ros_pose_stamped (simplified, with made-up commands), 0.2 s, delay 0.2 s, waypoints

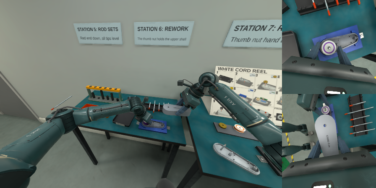R 542 -95 171, -1 44 -90, 100 2 0, 52. L 538 75 50, 39 -21 -90, -49 -87 0, 56. Base. Camera 116 19 530, 82 18 -55, 21 -98 0
right_pose: {position: {x: 0.5423, y: -0.0954, z: 0.1714}, orientation: {x: -0.680, y: -0.697, z: -0.157, w: 0.163}}
right_gripper: {position: 0.0518}
left_pose: {position: {x: 0.5382, y: 0.0753, z: 0.0495}, orientation: {x: 0.942, y: -0.245, z: 0.220, w: 0.056}}
left_gripper: {position: 0.0561}
base: {forward: 0.0000, left: 0.0000, turn_left: 0.000}

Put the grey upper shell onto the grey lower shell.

right_pose: {position: {x: 0.5423, y: -0.0954, z: 0.1715}, orientation: {x: -0.679, y: -0.697, z: -0.160, w: 0.166}}
right_gripper: {position: 0.0503}
left_pose: {position: {x: 0.5388, y: 0.0926, z: 0.0900}, orientation: {x: 0.943, y: -0.243, z: 0.219, w: 0.055}}
base: {forward: -0.0003, left: -0.0002, turn_left: 0.000}
